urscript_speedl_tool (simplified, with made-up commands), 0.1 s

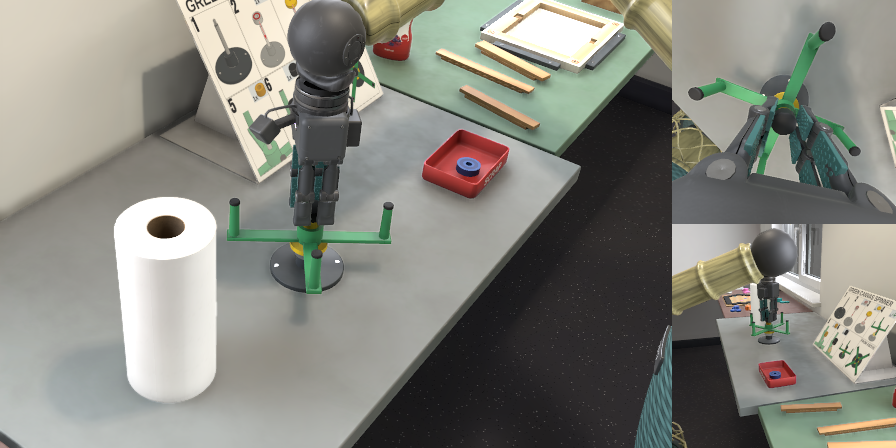R 28 669 894, 0 100 0, -17 0 99, 28. Camera 779, 5 62 79, 100 -9 0

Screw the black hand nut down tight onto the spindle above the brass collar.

speedl(in_tool([0.000, 0.000, 0.000, 0.00, 0.00, 2.02]), a=5)
rq_move(205)
